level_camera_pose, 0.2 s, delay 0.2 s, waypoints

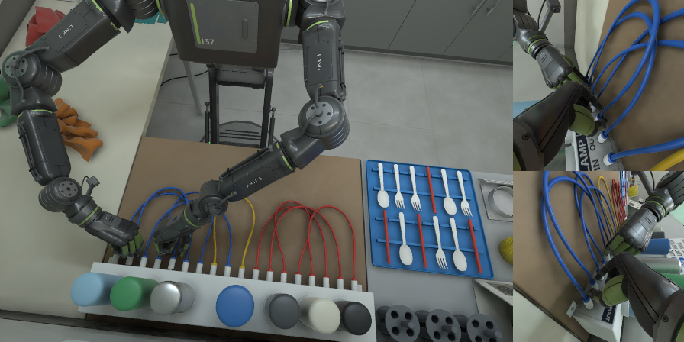R -310 767 94, 0 78 -62, 100 2 4, 9, tips 16 30 124, 15 66 126, 6 43 72, -10 40 64, -21 38 58. L -196 774 100, -8 78 -63, 99 1 -11, 10, tips 15 -29 124, 15 -64 125, 7 -43 74, -10 -41 66, -22 -39 59. Base. Camera 810, 3 92 40, 100 -3 0
R423692274500578438600502504009t500500500i500500500m500500500r500500500l500500500 L451693275492578437599501489010t500500500i500500500m500500500r500500500l500500500 B500500500

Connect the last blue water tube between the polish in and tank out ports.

R424692278493576436600501490009t501500500i500498500m500500502r500500501l500500501 L451694275492578437599501489010i499501500l501500499 B500499500
